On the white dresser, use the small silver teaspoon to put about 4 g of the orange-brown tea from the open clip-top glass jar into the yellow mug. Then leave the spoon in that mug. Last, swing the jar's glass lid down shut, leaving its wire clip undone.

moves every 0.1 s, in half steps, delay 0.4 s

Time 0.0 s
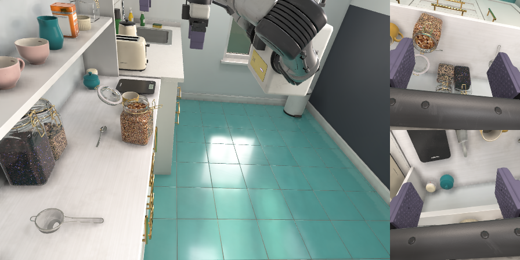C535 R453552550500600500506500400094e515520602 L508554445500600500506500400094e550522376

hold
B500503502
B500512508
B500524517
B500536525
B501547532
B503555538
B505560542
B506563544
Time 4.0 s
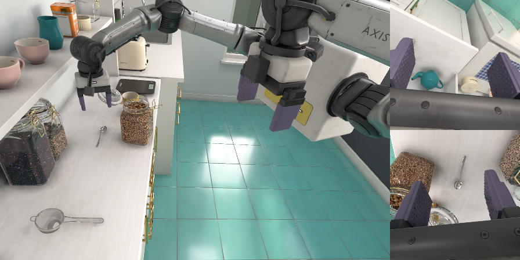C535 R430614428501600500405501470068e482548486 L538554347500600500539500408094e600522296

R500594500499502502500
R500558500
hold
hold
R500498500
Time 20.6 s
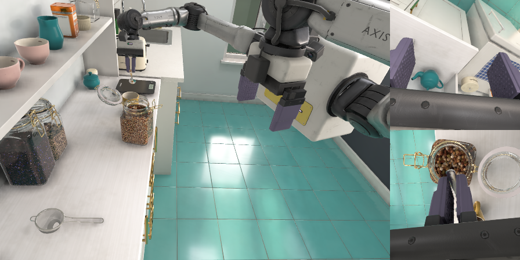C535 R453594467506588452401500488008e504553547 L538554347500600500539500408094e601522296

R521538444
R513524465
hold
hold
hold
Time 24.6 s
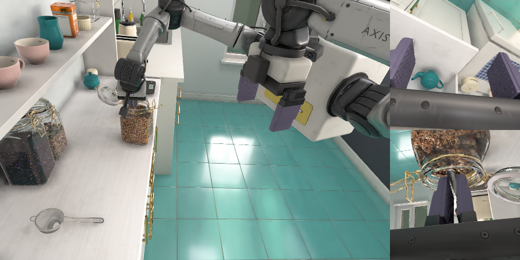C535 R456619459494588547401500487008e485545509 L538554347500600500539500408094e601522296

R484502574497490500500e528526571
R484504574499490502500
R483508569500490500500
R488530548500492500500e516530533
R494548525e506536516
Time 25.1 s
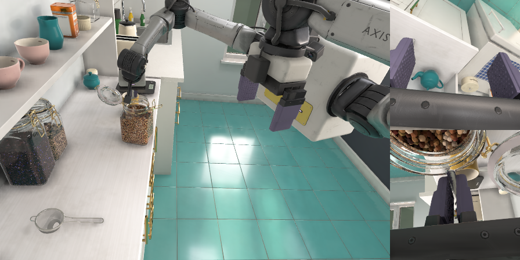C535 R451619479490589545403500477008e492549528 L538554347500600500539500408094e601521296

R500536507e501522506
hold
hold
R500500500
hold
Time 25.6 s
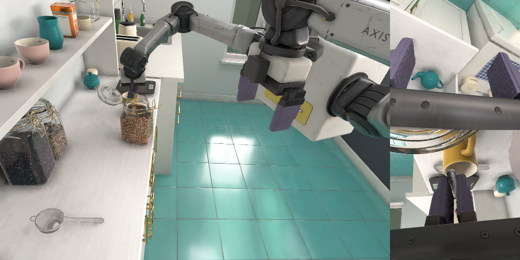C535 R448627492487589544404500470008e496555536 L538554347500600500539500408094e601522296

hold
R500500497486500495500
R501500496473500490500
R501500498465500490500
R500500500465500490500
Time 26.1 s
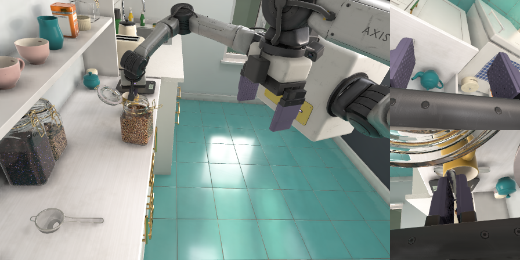C535 R448627492486589543404500471008e496555536 L538554347500600500539500408094e601522296

R499498502465500490500
R498498503465500490500
R498500506467500488500
R500502507467498488500
R499500509467500488500
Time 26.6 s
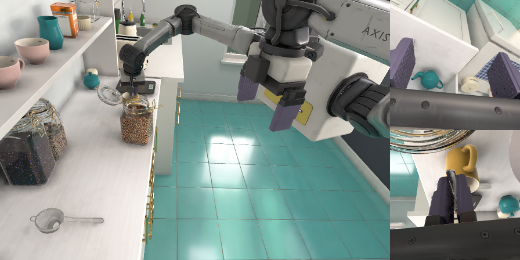C535 R448627492494598519404500471008e501558544 L538554347500600500539500408094e601522296

R497498510465500490500
R496498512465500490500
R497498515467500488500
R494498515467500488500
R493500517465500490500
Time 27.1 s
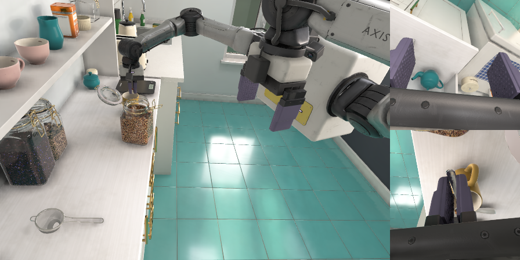C535 R448627494505599487404501470008e507561551 L538554347500600500539500408094e601522296

R493502520465500490500
R494506523467500488500
R493512527468500489500
R491518530468500489500
R489524532470500491500
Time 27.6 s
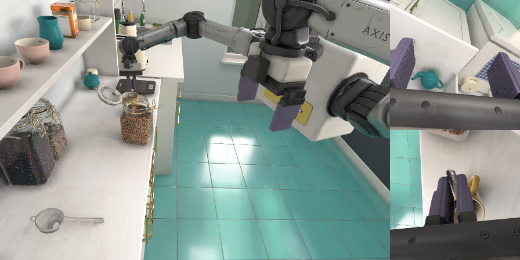C535 R446626498514589456405500470008e510565554 L538554347500600500539500408094e601522296

R490528527476502493500e486518485
R493532520485500497500
R496534517494500498500
R496538512
R497534510500500500514
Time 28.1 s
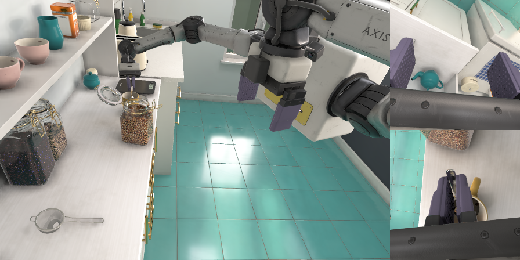C535 R444631506521570432405500470008e509570552 L538554347500600500539500408094e601521296

R499522504
R499508502500500500500
hold
hold
hold
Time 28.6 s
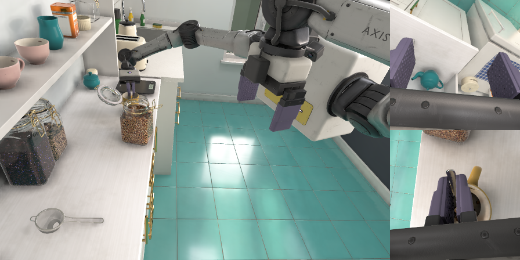C535 R443640509522566429405500470008e506574549 L538554347500600500539500408094e600521296

hold
hold
hold
hold
R498470506500500500504
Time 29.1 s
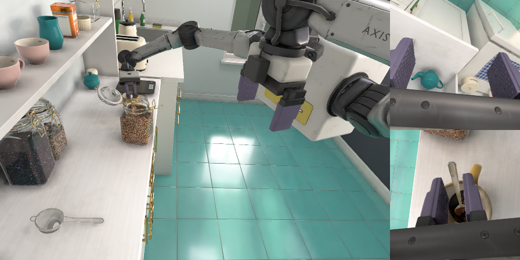C535 R443640509522566429405500470022e506575549 L538554347500600500539500408094e601521296

R496440512498502499509
R496434512499508494500
R499442502498518486513
R500456483493534473500
R501466471490548463504
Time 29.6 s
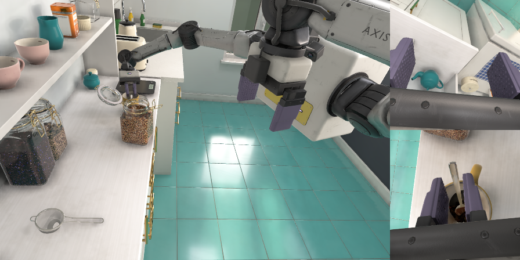C535 R442636510522566428404500470022e507572551 L538554347500600500539500408094e601521296

R504472464489556457500
R504474464488560455505
R504476464488562452500
R502476462488560452503
R498480464487558456500
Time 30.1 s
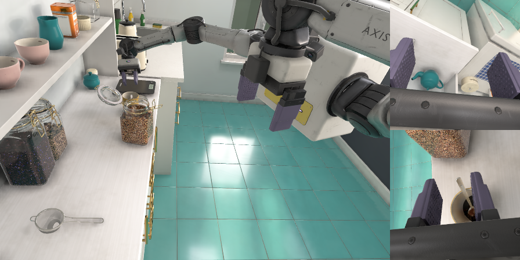C535 R442623507514558420402521499039e513569556 L538554347500600500539500408094e601521296

R494486467489552460500
R482498467492540470500e497494500
R467512467495526479500e476496483
R454522467497512490500
R451528472500504497503
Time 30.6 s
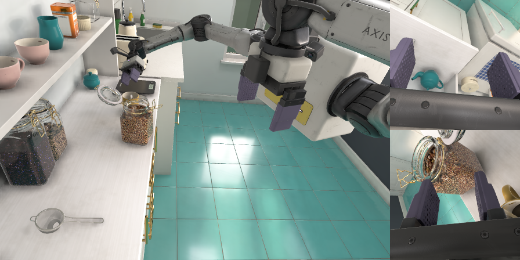C535 R442617497488548413432560542047e521567563 L538554347500600500539500408094e601521296

R468520482
hold
R499502502
hold
hold
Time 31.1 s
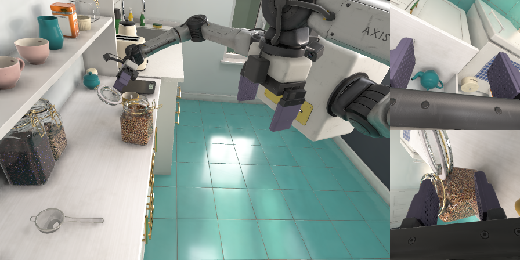C535 R432621489480547414449570550047e512569555 L538554347500600500539500408094e601521296

hold
hold
hold
hold
hold
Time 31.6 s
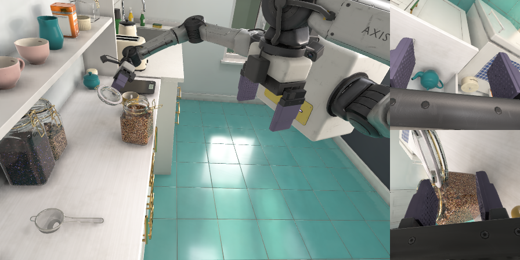C535 R432622489480547414448570550050e512569555 L538554347500600500539500408094e601521296

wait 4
R498498479
R496498458500500500497
R494498447
R493496451500498503500
R500488466504490518500
R507478480507482535496
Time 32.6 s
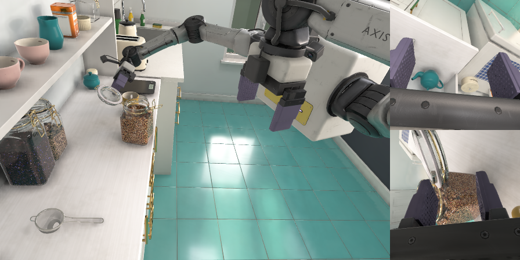C535 R432621486480547414448570550050e510569554 L538554347500600500539500408094e601521296

R513470492510476544500
R519468494511474550500
R523470495510472551500
R529474494511470550500
R531478495513472551500
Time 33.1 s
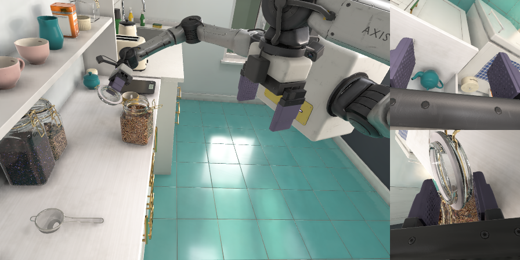C535 R432618476480547414433557547043e509568553 L538554347500600500539500408094e600521296

R533480494512472553500
R536484494512472553500
R537488492511472550500
R537492492511472550500
R539496494513470551500
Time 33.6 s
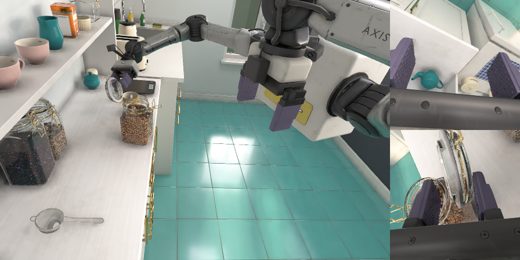C535 R439611475480547414405513529043e515567558 L538554347500600500539500408094e601521296

R541500495512470553500
R542506493510472551500
R540512492511472550500
R537514492513472551497
R535518493511474550500
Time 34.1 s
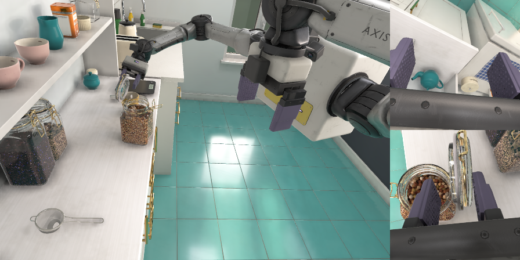C535 R449608473480547414407464502043e521567563 L538554347500600500539500408094e601521296

R533522494509474546500
R528520495508476540500
R521516498507482535500
R514512505505488523500
R508508516503492512500
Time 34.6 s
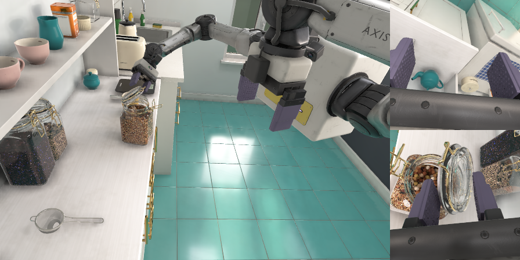C535 R460612471480547414436427475040e525567566 L538554347500600500539500408094e601521296

R505504523
R505500531
R507494545
R512482555500500500525
R528460557e562486530 Le499500502
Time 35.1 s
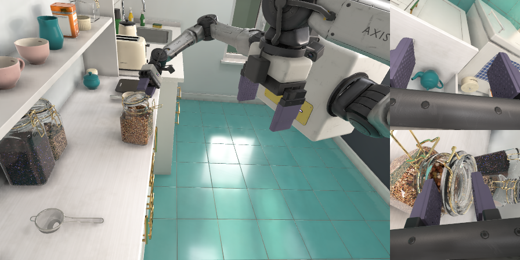C535 R464616473480547414459416464040e528567567 L538554347500600500539500408094e601521296

R547440551500500500540
R562430544500500500540
R562432540500500500540
R538456522
R513484507
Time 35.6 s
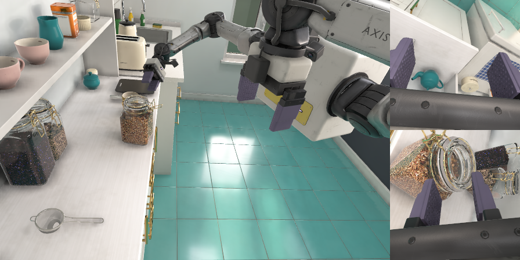C535 R469610486480547414459416464050e543564574 L538554347500600500539500408094e601522296

hold
hold
hold
hold
hold
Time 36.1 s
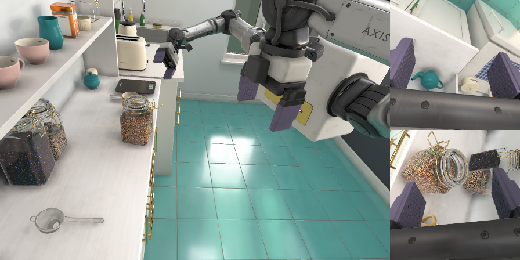C535 R479598492480547414459416464094e555561577 L538554347500600500539500408094e601522296

hold
hold
hold
hold
hold
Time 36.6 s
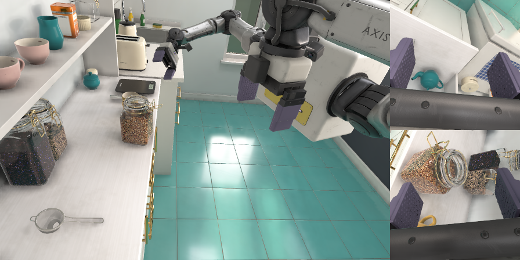C535 R479598492480547414459416464094e555561577 L538554347500600500539500408094e601522296

hold
hold
hold
hold
hold
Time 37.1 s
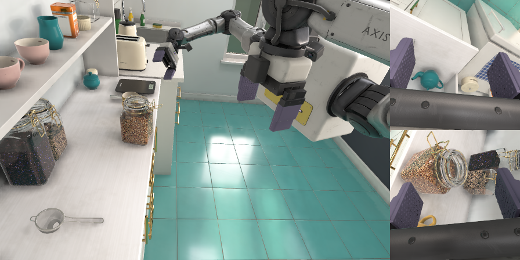C535 R479598492480547414459416464094e554561577 L538554347500600500539500408094e601522296

done
